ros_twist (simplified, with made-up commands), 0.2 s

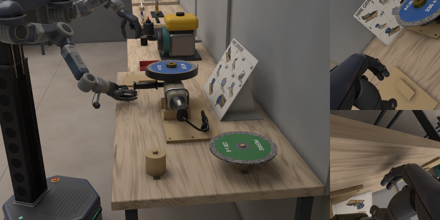R 502 52 60, 94 33 0, -24 68 -70, 45, tips 23 19 124, 24 79 125, 7 79 125, -10 40 66, -22 39 60. L 402 328 271, 0 1 -100, -100 -1 0, 46, tips 15 -16 124, 23 -77 125, 7 -77 125, -10 -40 66, -22 -39 59. Base. Camera 1104 -1634 738, -24 89 -39, 97 25 -2

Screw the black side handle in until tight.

right_twist: {linear: {x: -0.020, y: 0.049, z: 0.030}, angular: {x: -0.02, y: -0.01, z: 0.00}}
right_gripper: {position: 0.042}
right_thumb: {thumb_x: -0.010, thumb_y: 0.003, thumb_z: -0.001}
right_index: {index_x: 0.000, index_y: 0.000, index_z: 0.000}
right_middle: {middle_x: 0.000, middle_y: 0.000, middle_z: 0.000}
right_ring: {ring_x: 0.000, ring_y: 0.000, ring_z: 0.000}
right_little: {little_x: 0.000, little_y: 0.000, little_z: 0.000}
left_twist: {linear: {x: -0.002, y: 0.002, z: 0.000}, angular: {x: 0.00, y: 0.00, z: 0.00}}
left_gripper: {position: 0.046}
left_thumb: {thumb_x: 0.000, thumb_y: 0.000, thumb_z: 0.000}
left_index: {index_x: 0.000, index_y: 0.000, index_z: 0.000}
left_middle: {middle_x: 0.000, middle_y: 0.000, middle_z: 0.000}
left_ring: {ring_x: 0.000, ring_y: 0.000, ring_z: 0.000}
left_little: {little_x: 0.000, little_y: 0.000, little_z: 0.000}
cmd_vel: {linear: {x: 0.000, y: 0.000}, angular: {z: 0.00}}
